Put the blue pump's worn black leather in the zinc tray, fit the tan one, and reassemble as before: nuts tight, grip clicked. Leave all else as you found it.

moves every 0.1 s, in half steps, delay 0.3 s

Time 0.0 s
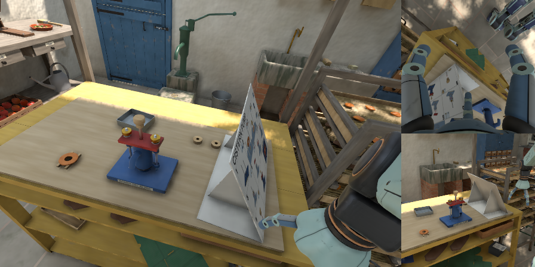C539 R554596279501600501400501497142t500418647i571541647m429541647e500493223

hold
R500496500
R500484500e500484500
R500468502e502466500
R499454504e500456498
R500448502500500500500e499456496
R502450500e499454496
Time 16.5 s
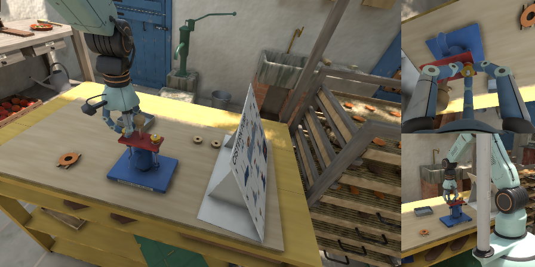C539 R453593359500600501447499585022t500481644i515510644m483511645e449476291

hold
Ri474483481m530486480
hold
hold
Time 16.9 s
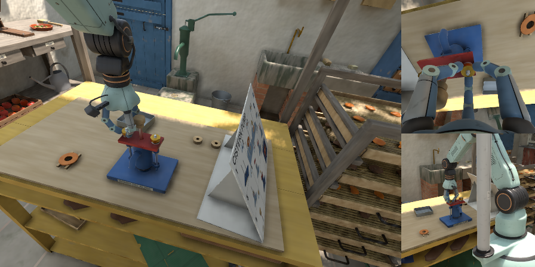C539 R453593359500600501439499579022t500481645i515509644m483511645e449476291

R500502500
hold
hold
R500502500500508500500t500511495i485491492m516492492
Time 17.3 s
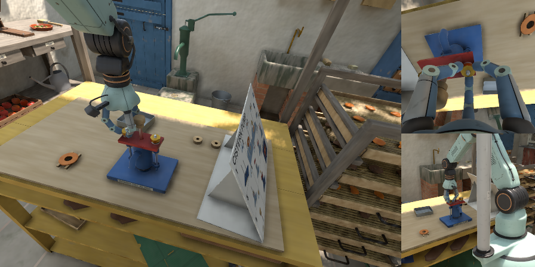C539 R453593359500600501439499579022t500481645i516509644m484512645e449476291

R500502500500518500500t500501500i499500500m500499500
R498502500500538500500t500498500i501501500m498501500
R498502498500560500500t500496500i502502500m496502500
R500502500500568500500
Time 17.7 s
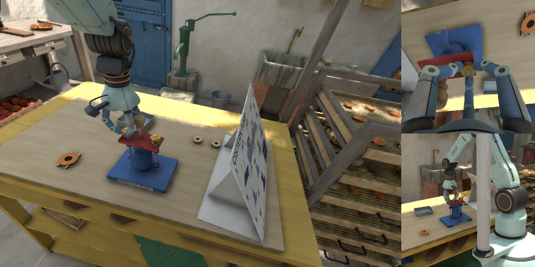C539 R453593359500600501441499581023t500481645i517508645m484512645e449476291

R500500500500566500500t500499500m499500500
R502498502500554500500i501501500
R501496504500542500500t500498501i503502501m498500501
R501496504500538500500t500497501i504503501m497500501
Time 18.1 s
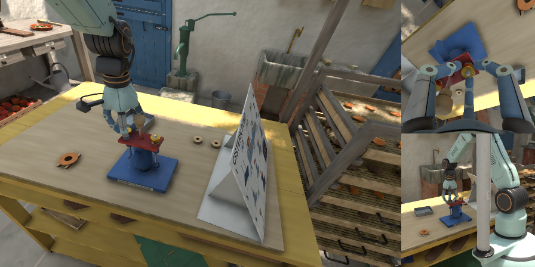C539 R453593359500600501476499597030t500477645i519510645m480515645e449476291

R501496506500534500500t500496501m497500501
R504498513500520500500m497500501
R506500520500506500500
R517500516
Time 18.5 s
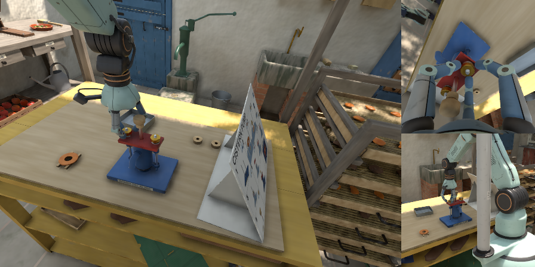C539 R453593360500600501513499599034t500475646i522512646m479514646e449476291

R527500509
R528500511
R521500518t500507499
R507500528
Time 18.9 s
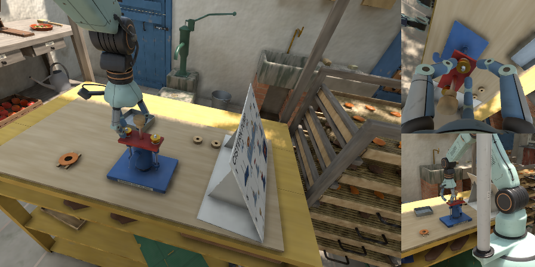C539 R455592362500600500522500598042t500468647i523513646m476514647e450477293

R496500532t500507499
R482500531t500507498
R467500524
R459500511t500501499
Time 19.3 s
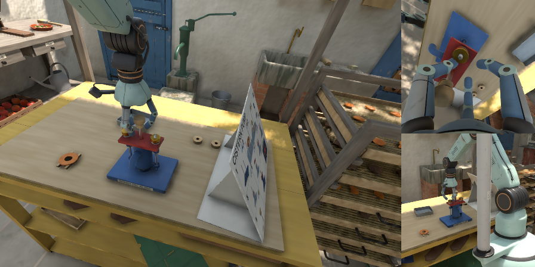C539 R460592365500600500522500598041t500470647i523513646m476514647e452479295

R462500497t500497501
R472500485t500496501
R482500476t500495502
R493500474t500494502
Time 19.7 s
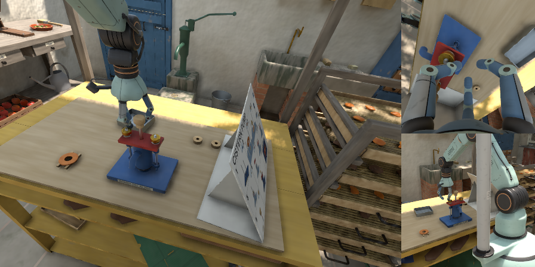C539 R455592370500600500522500598035t500478645i523513646m476514647e450481298

R505500472t500492502
R519500475t500491502
R532502482t500492502
R538502491
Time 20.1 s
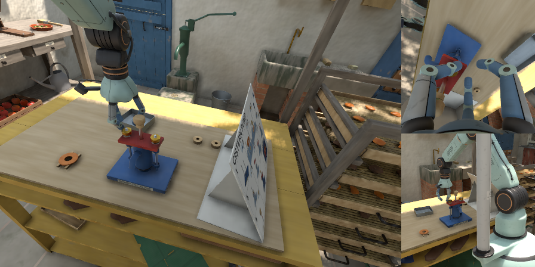C539 R450592366500600501522499598035t500478645i523513646m476514647e448479295

R536500501t500502500
R529500510t500504499
R519500518t500506499
R507500526t500506499
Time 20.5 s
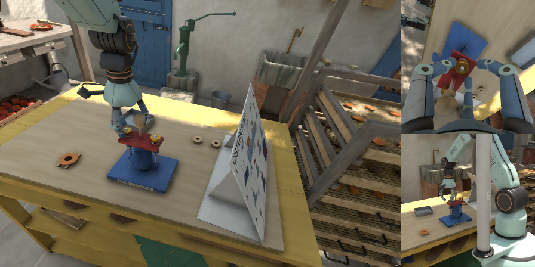C539 R455592362500600501522499598043t500466648i523513646m476514647e450477293

R496500530t500507499
R482500529t500508498
R467500524t500507498
R455500514
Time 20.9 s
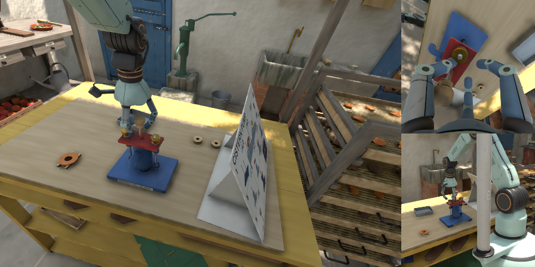C539 R460592365500600500522500598042t500467648i523513646m476514647e452479295

R460498498
R471500482t500497501
R482500476t500496501
R493500474t500494502
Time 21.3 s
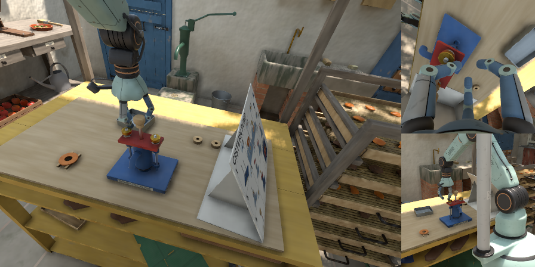C539 R455592370500600501521499598035t500478645i523513646m476514647e450481298

R505500472t500492502
R519500475t500491503
R532502482t500492502
R538500491
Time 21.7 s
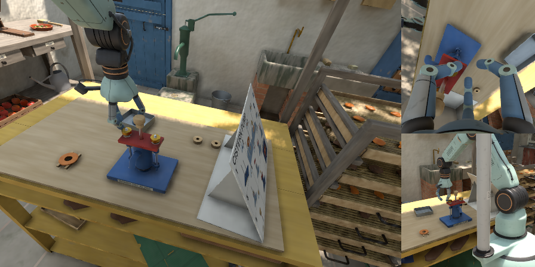C539 R450592367500600501522499598035t500478645i523513646m476514647e448479295

R536500501
R526500511t500504499
R519500518t500505499
R508500524t500506499
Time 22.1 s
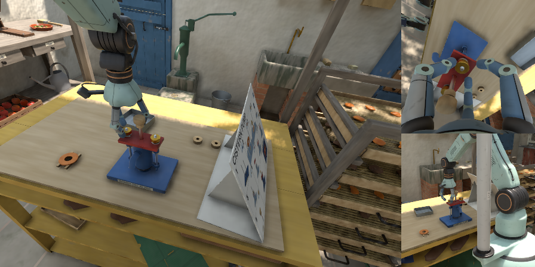C539 R455592362500600501522499598043t500466648i523513646m476514647e450477293

R496500530t500508499
R482500531t500509498
R468500527t500509498
R454500516t500507498
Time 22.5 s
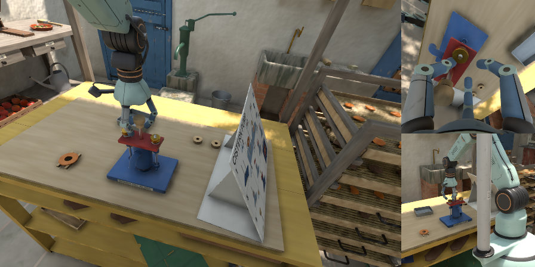C539 R460592365500600500522500598043t500466648i523513646m476514647e452479295

R456500498
R468500484t500498501
R482498476t500496501
R493500474t500494501
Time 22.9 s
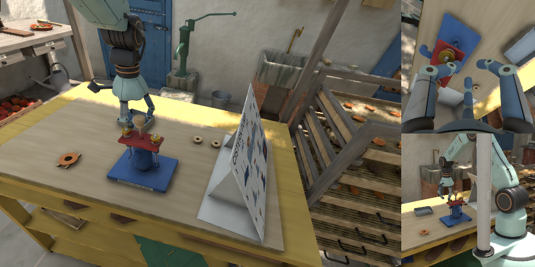C539 R455592370500600501521499598035t500478645i523513646m476514647e450481298

R505502474t500493502
R519502477t500492502
R530502479t500493502
R524500480
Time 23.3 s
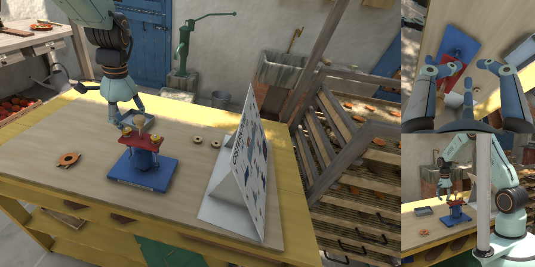C539 R450591366500600501522499598035t500478645i523513646m476514647e447479295

R508500481
R498500487t500502500
Rt500503500i501501501
hold
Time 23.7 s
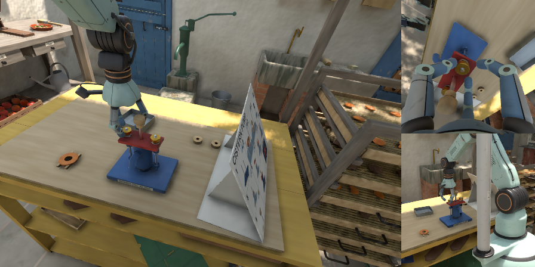C539 R454592361500600501522499598041t500468647i523513646m476514647e449477292

hold
R500500500
hold
hold
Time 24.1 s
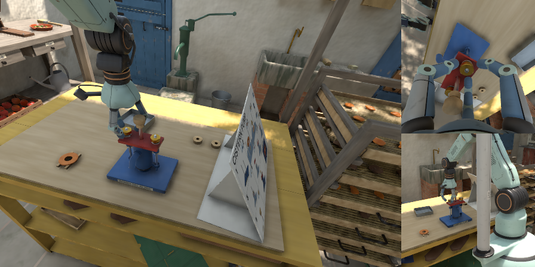C539 R454592360500600501522499598040t500472647i524514647m476514647e449476291

R502500511
R506500520
R517500516
R527500509t500503499
R528500511t500506498
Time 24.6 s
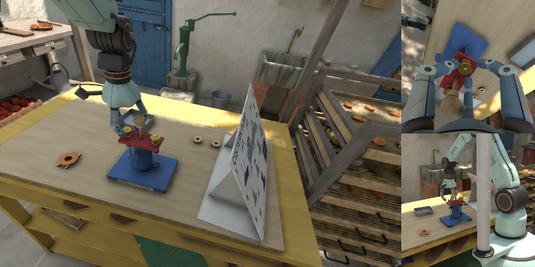C539 R454592361500600501522499598041t500471647i524514647m476514647e449476291

R521500518t500507498
R507500526t500508498
R496500532t500508498
R482498531t500508497
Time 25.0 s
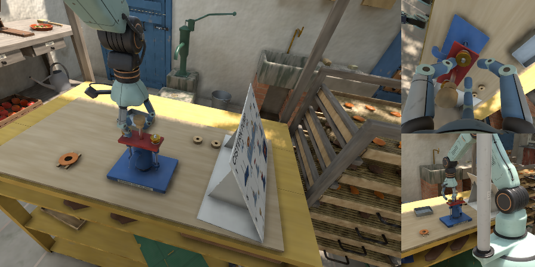C539 R459591363500600500522500598043t500468648i524514647m476514647e451478293

R467500524
R459500511
R464500497t500498501
R472500485t500496502
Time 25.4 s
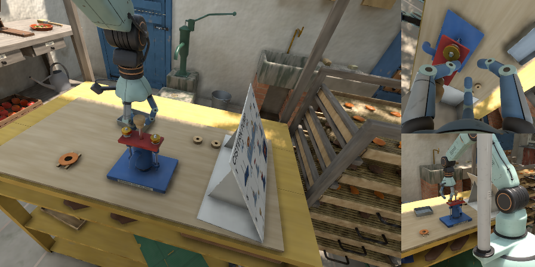C539 R458591369500600501521499598037t500477645i524514647m476514647e451480297

R482500476t500495502
R493500474t500494502
R505500472t500492503
R519500475t500491503
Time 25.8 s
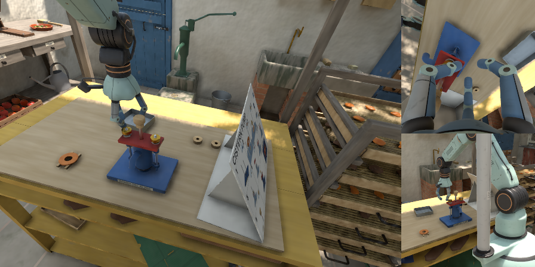C539 R451591368500600501522499598036t500479644i524514647m476514647e448480297

R532502482t500492502
R538500493
R536500501
R529500510t500504499
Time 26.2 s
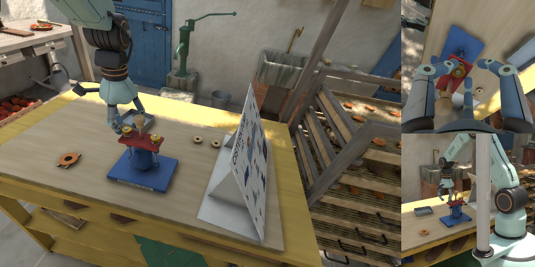C539 R452591363500600501522499598042t500469648i524514647m476514647e448477293

R521500516t500506499
R507500526t500506499
R496500532t500507499
R482500531t500508498
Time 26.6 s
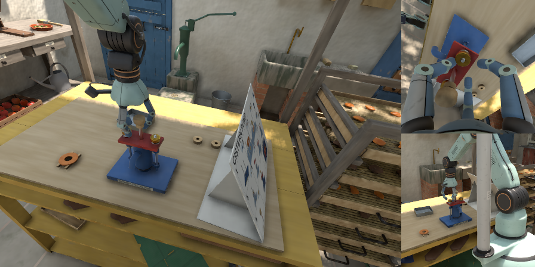C539 R459591364500600501522499598044t500466648i524514647m476514647e451477293

R467500524
R455500514t500506498
R458500496t500499501
R471500482t500497501
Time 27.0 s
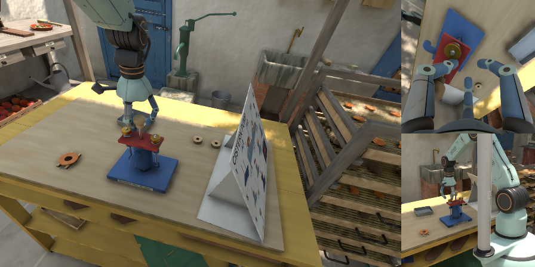C539 R459591369500600501520499598039t500474646i524514647m476514647e451480297

R482500476t500496501
R493502474t500494502
R505500474t500493502
R519500475t500492502
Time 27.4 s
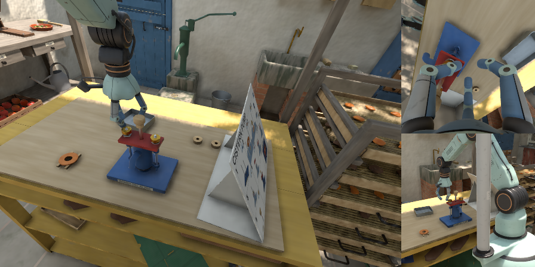C539 R451591368500600501522499598036t500478645i524514647m476514647e448480296

R532502480t500493502
R540500491t500497501
R538500501t500501500
R528500511t500504499
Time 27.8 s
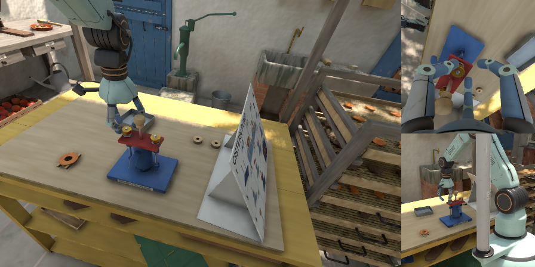C539 R452591363500600501522499598042t500469647i524514647m476514647e448477293

R519500518t500505499
R508500524t500506499
R496500530t500507498
R482500531t500508498
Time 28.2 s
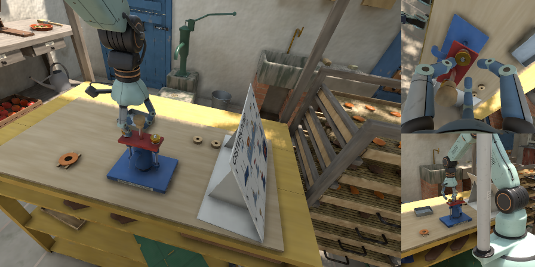C539 R459591364500600501522499598044t500466648i524514647m476514647e451477293

R467500526t500508498
R453500513t500506498
R456500498
R470500484t500497501
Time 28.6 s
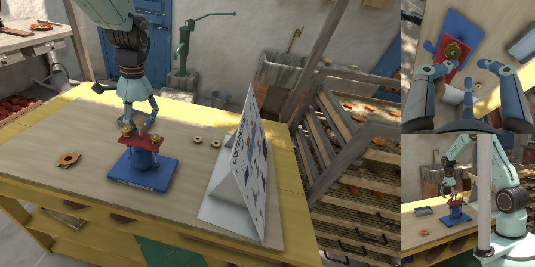C539 R459591369500600501520499598039t500474646i524514647m476514647e451480296

R484500477t500496502
R493500472t500495502
R505500474t500492503
R519500477t500491503
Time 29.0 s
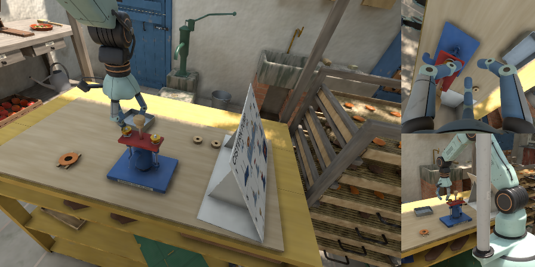C539 R451591368500600501522499598036t500478645i524514647m476514647e448480296

R532502480t500492502
R539502489t500497500
R536502501
R526500511t500503499
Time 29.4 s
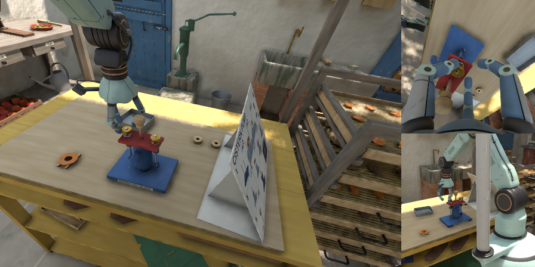C539 R452591363500600501522499598042t500469648i524514647m476514647e448477293

R519500518t500504499
R508500524t500505499
R494502529t500506499
R480500529
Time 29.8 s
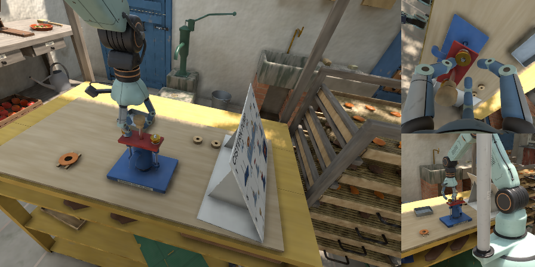C539 R459591364500600501522499598043t500467648i524514647m476514647e451477293

R467500522t500504499
R460502509
R464502495t500497501
R473500483t500495502
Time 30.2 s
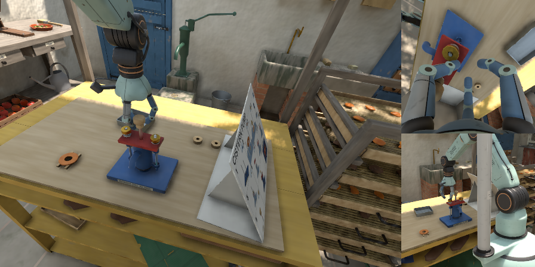C539 R458591370500600501521499598037t500476646i524514647m476514647e451480296

R482500476t500494502
R493502474t500493502
R505500474t500494501
R518500479
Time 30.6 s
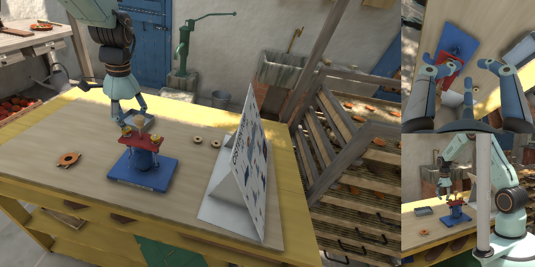C539 R451591368500600501522499598037t500477645i524514647m476514647e448480296

R526500481
R517500483
R503500482t500504499
R496500487
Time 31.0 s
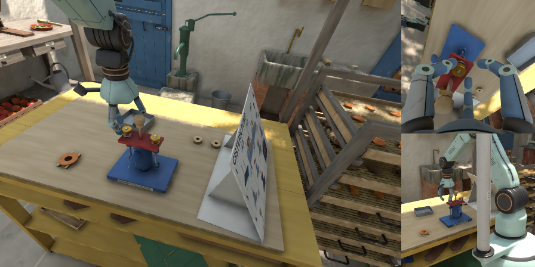C539 R452591363500600501522499598043t500467647i524514647m476514647e448477293

Rt500503500
hold
R502500500t500501500
hold
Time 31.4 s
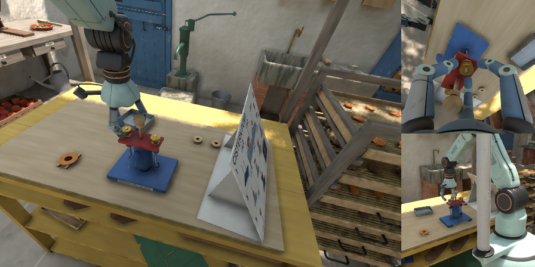C539 R453591360500600501522499598041t500471647i524514647m476514647e449476291

hold
hold
hold
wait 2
R500500500500498500500
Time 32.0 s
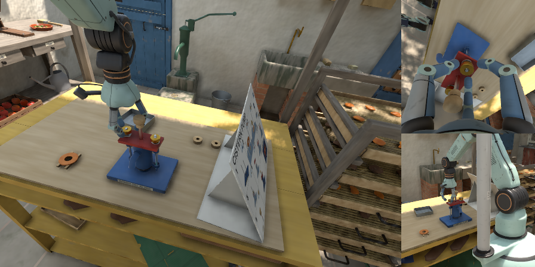C539 R454591360500600501522499598040t500472647i524514647m476514647e449476291

R500500500500494500500t500506500i494497500m505497500
R499502496500484500500t500503499i496498499m503498499
R497504493500480500500t500509497i488493495m512493495
R499504496500486500500t500505500i495497500m504497500
Rt500502501i501500501m498501501
R500502498t500503498i494496497m507496497
